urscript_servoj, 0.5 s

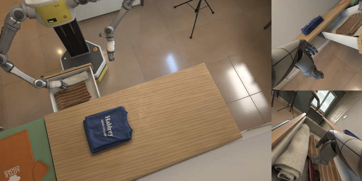R joints 34 55 -79 83 -30 27 69, 503 -179 731, 5 28 -96, 20 94 29, 22, tips 14 24 134, 17 78 136, 7 47 80, -11 43 72. L joints 11 83 -73 130 -29 -41 100, 403 314 833, 17 -4 -98, -95 26 -17, 79, tips 11 -3 134, 25 -99 135, 7 -99 135, -11 -99 131. Torso joints 773. Base. Camera 1333 217 2459, -31 12 -94, 34 94 0
servoj([0.5888, 0.9666, -1.3821, 1.4568, -0.5294, 0.4692, 1.2106]) # right
rq_move(200) # right
set_thumb([0.014, 0.024, 0.134]) # right
set_index([0.017, 0.078, 0.136]) # right
set_middle([0.007, 0.047, 0.080]) # right
set_ring([-0.011, 0.043, 0.072]) # right
servoj([0.2002, 1.4402, -1.2828, 2.2633, -0.5127, -0.7102, 1.7401]) # left
rq_move(60) # left
set_thumb([0.011, -0.003, 0.134]) # left
set_index([0.025, -0.099, 0.135]) # left
set_middle([0.007, -0.099, 0.135]) # left
set_ring([-0.011, -0.099, 0.131]) # left
set_torso([0.773])
set_base([0.000, 0.000, 0.0000])

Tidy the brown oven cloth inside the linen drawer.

servoj([0.5226, 0.8789, -1.3056, 1.2930, -0.4605, 0.6763, 1.0151]) # right
rq_move(217) # right
set_thumb([0.014, 0.025, 0.135]) # right
set_index([0.016, 0.076, 0.135]) # right
set_middle([0.008, 0.047, 0.080]) # right
set_ring([-0.010, 0.043, 0.072]) # right
set_base([0.000, 0.000, -0.0004])
